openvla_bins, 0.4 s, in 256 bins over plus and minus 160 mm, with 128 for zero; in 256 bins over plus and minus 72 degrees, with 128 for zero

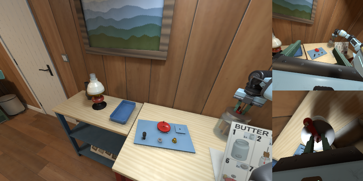R 596 118 585, 0 85 52, 61 41 -68, 25. L -282 -14 194, 73 -22 65, 68 35 -64, 110. Base. Camera 1450, 0 -86 -51

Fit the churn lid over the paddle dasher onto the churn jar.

128 129 127 128 197 170 0 128 128 128 128 128 128 255 128 128 128
